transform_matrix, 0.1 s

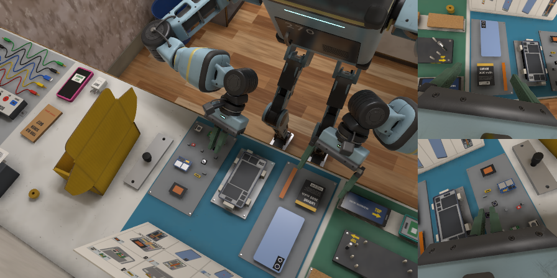R 550 -112 919, 63 -10 -77, -16 -99 0, 11. L 522 189 960, 63 -14 -77, -22 -98 0, 110. Base. Camera 927 204 1836, -37 -33 -87, -50 86 -11
right matrix: 0.758 -0.159 0.632 0.550 -0.124 -0.987 -0.100 -0.112 0.640 -0.002 -0.768 0.919; gripper: 0.011
left matrix: 0.749 -0.221 0.625 0.522 -0.168 -0.975 -0.143 0.189 0.641 0.002 -0.767 0.960; gripper: 0.110
base: 0.000 0.000 0.000

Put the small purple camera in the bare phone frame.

right matrix: 0.764 -0.107 0.636 0.574 -0.084 -0.994 -0.067 -0.072 0.640 -0.002 -0.768 0.922; gripper: 0.010
left matrix: 0.749 -0.221 0.625 0.523 -0.168 -0.975 -0.144 0.189 0.641 0.003 -0.768 0.960
